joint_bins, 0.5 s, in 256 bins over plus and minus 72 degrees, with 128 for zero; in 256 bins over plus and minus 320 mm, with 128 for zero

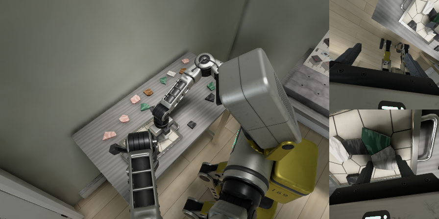R joints 89 19 -108 95 87 -72 95, 420 -42 833, 0 0 -100, -32 -95 0, 59. L joints -27 131 46 121 -54 81 -126, 340 218 1081, 0 0 -100, 0 -100 0, 110. Torso joints 393. Base. Camera 179 394 1766, 26 -51 -82, -89 -46 0

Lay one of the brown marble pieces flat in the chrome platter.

130 129 129 129 130 126 128 171 128 128 128 128 128 128 128 255 128 128 128 128
